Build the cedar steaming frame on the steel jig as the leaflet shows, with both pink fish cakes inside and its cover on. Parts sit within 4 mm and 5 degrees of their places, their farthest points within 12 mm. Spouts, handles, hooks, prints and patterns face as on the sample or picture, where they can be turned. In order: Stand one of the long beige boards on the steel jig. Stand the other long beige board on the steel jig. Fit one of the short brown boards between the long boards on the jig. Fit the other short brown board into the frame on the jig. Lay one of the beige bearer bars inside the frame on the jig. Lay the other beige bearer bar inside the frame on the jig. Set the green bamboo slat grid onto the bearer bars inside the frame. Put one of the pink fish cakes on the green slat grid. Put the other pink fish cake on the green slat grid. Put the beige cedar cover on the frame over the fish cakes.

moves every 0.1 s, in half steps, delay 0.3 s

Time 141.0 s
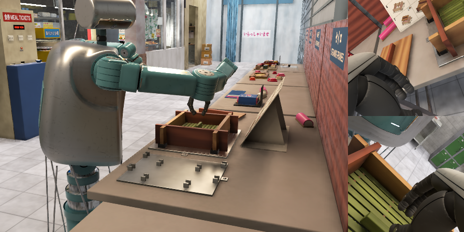C514 R528586602497600503405496531024t515527624i520566626m504566625e526545533 L470573674500600500400500494027t514474624i522432625m504431626e376523695

B500503497
B500508491
B499515485
B499521479
B499526474
B499531468
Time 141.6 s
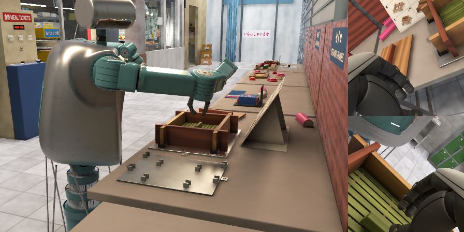C514 R528586601497600503406496533024t515527624i521566625m504566625e525545533 L471573675500600500400500496027t514474624i522432625m504431626e377523697

B499537462
B499542457
B499546453
B499550449
B499555444
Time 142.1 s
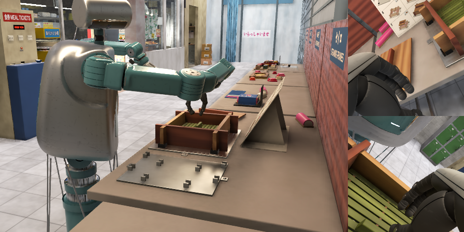C514 R525586603497600503411496546024t515527624i521566625m504566625e512545536 L479573684500600500401500510027t514474624i522432625m504431626e390523720

B499559440
B500562437
B500564435
B500566432
B500568430
